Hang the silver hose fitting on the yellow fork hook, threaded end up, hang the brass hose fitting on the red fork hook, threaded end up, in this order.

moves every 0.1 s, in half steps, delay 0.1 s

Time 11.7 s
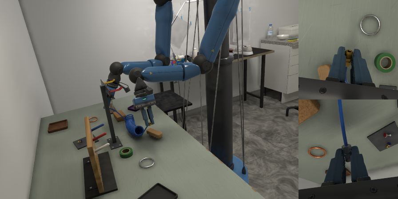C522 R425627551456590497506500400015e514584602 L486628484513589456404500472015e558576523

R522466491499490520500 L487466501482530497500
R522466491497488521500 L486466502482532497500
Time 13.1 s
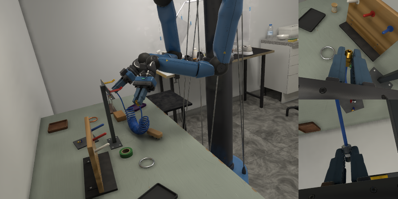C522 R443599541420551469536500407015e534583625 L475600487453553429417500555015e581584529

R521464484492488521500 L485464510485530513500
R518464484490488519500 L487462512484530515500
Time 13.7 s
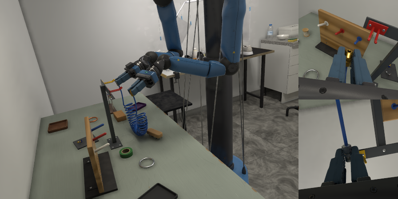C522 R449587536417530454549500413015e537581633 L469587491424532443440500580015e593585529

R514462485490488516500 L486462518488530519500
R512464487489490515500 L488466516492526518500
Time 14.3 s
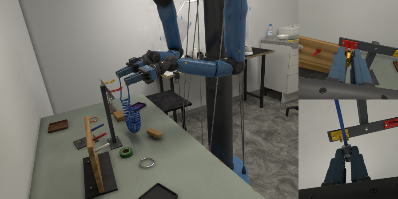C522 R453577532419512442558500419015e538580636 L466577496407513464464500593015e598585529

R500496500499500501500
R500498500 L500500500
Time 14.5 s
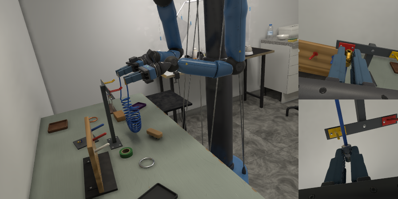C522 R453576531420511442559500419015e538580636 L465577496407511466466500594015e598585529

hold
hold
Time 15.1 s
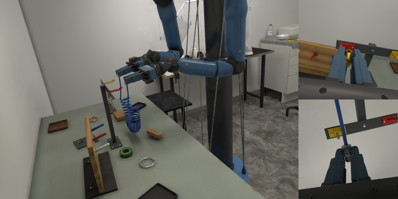C522 R453576531419511442559500419015e538580636 L465577496407511466466500594015e598585529

hold
R493502498
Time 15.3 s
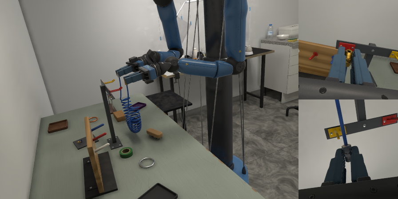C522 R453576531419511442559500419015e538580636 L465577496407511466466500594015e598585529

R485502495500498500500
R479500492
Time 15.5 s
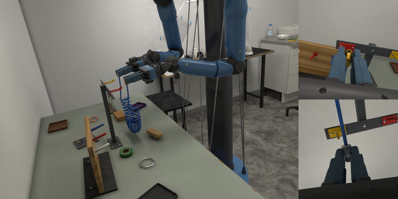C522 R452577531420511441559500419015e538580634 L465577496407511466466500594015e598585529

R476500491
R475500490
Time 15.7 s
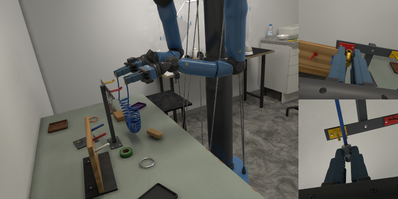C522 R449577530420511441559500420015e537581632 L465577496407511466466500594015e598585529

R475500490
R474502491
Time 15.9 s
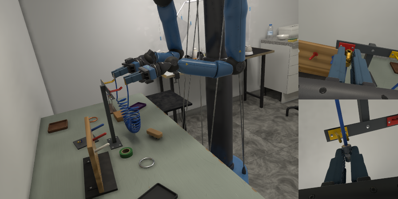C522 R446577529420511441559500420015e537582629 L465577496407511466466500594015e598585529

R472502490
R474506491
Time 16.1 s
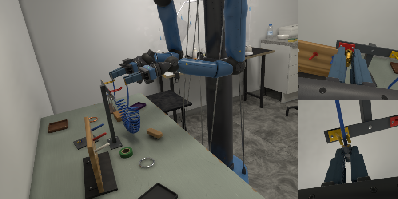C522 R443577528420511441559500420015e536582626 L465577496407511466466500594015e598585529

R478510493
R485510495
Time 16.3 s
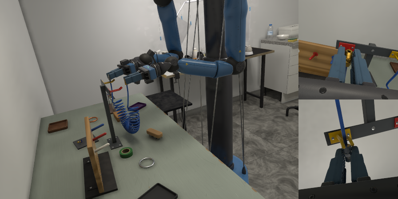C522 R440578527420511441559500419015e535583624 L465577496407511466466500594015e598585529

R492510497
R497506500
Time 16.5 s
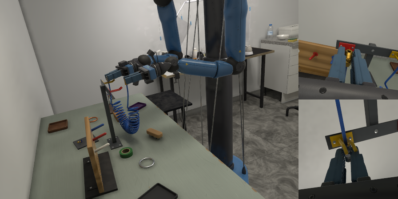C522 R439579526420511441559500420015e535583624 L465577496407511466466500594015e598585529

R500504500
hold
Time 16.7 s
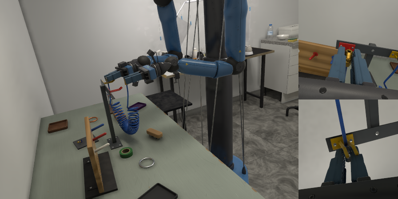C522 R439580526420510441559500420015e534583623 L465577496407511466466500594015e598584529

hold
hold
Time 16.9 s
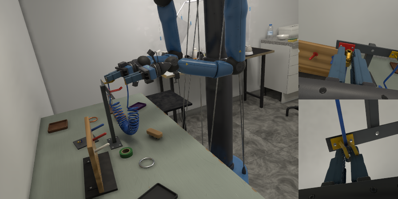C522 R439580526420510441559500420015e534583623 L465577496407511466466500594015e598584529

hold
hold
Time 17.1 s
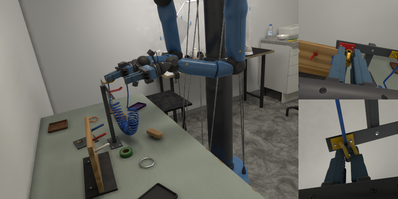C522 R439580526420510441559500420015e534583623 L465577496407511466466500594015e598584529

R501504501501500499531
hold
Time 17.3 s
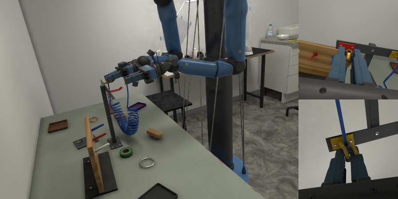C522 R439580526420510441559500420015e534583623 L465577496407511466466500594015e598585529

hold
hold
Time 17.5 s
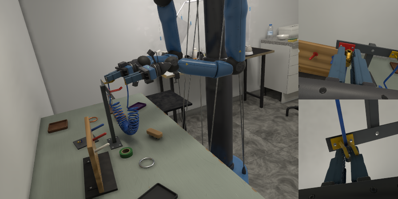C522 R439580526420510441559500419022e534583623 L465577496407511466466500594015e598585529

hold
R501500499500500500500
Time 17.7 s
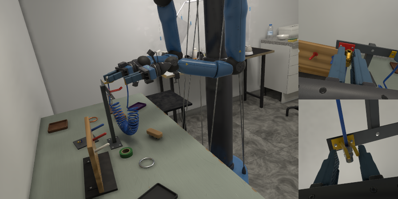C522 R439580526420511441559500420046e535583624 L465577496407511466466500594015e598585529

hold
hold
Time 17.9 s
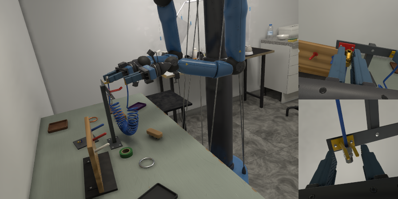C522 R439580526420511441559500420046e534583624 L465577496407511466466500594015e598585529

R507498505 L497498500
R518494514 L490498498
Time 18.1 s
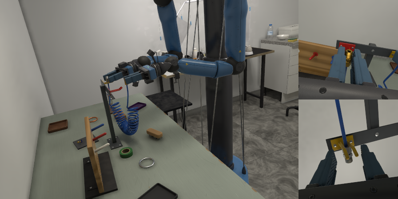C522 R439580526420511441559500419046e535583624 L465577496407511466466500594015e598585529

R530490527 L483498496500498500500
R543486542 L481498493
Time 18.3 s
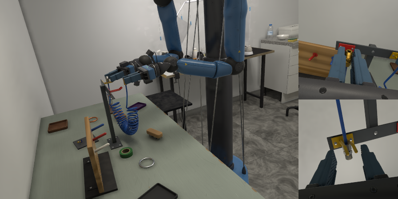C522 R442579528420511441559500419046e536583625 L464576496407511466465500594015e597585529

R549484553 L476498491
R549482555 L476498491
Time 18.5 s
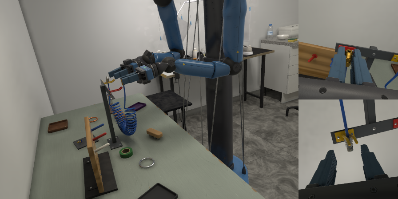C522 R448577535420511441559500420046e541580634 L460576495407511465465500594015e593585528

R539486551 L476500491
R527490540 L472504490
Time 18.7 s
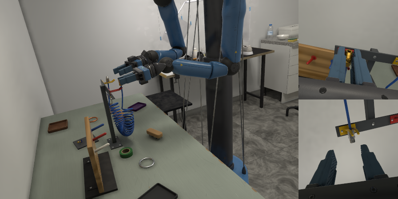C522 R453576541420511441559500420046e545577641 L458576494407511465465500594015e590584528

R517492525 L471506488
L475508490
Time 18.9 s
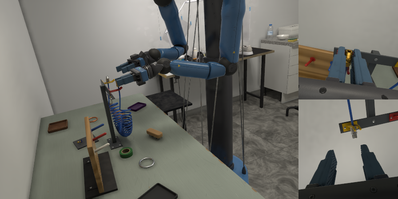C522 R455575544420511441559500419046e548575644 L455577492407510465465500594015e587584527

R500500500 L481510493
L488512495
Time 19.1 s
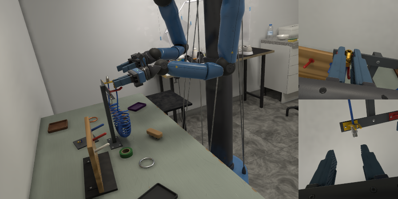C522 R455575544420511441559500420046e548575644 L452578492407511465465500594015e585584527

L496508498
R501498501 L500504500
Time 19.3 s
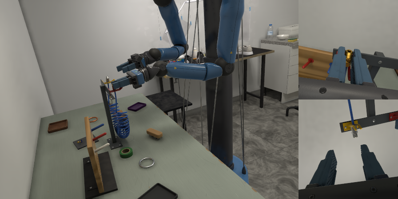C522 R455575544420511441559500419046e548575644 L451579491407511465465500594015e584584527

L501502501
hold
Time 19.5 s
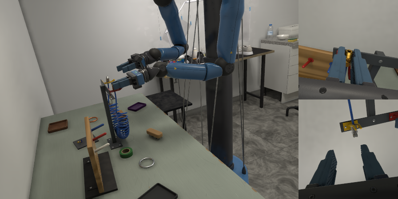C522 R455575544420511441559500419046e548575644 L452580491407511465465500594015e584584527

L500500500
hold
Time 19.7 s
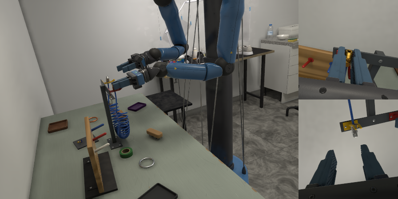C522 R455575544420511441559500419046e548575644 L452580491407511465465500594015e584584527

hold
R500500500 L500500500500500500531
hold
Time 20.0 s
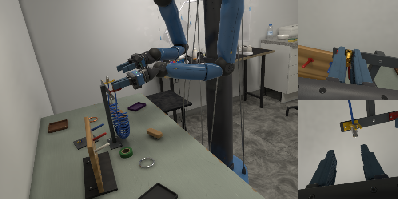C522 R455575544420511441559500419046e548575644 L452580491407511465465500594015e584584527

hold
hold
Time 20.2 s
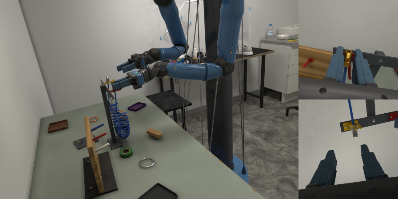C522 R455575544420511441559500419046e548575644 L452580491407511465465500594034e584584527

hold
hold
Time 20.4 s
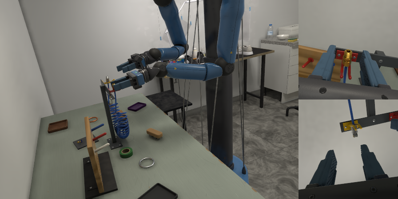C522 R455575544420511441559500419046e548575644 L452580491407511465465500594046e584584527

L508498503
L521494508
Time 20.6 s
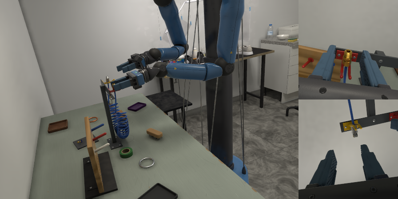C522 R455575544420511441559500419046e548575644 L452580492407511465465500594046e585584527

L539490514
L557488519
